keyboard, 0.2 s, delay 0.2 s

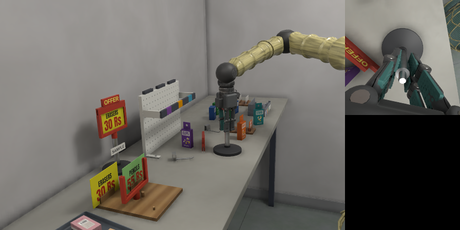R 211 426 1321, 0 100 0, 45 0 -90, 17. Base. Camera 539, -1 26 96, 100 6 0

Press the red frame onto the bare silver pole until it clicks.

> z19
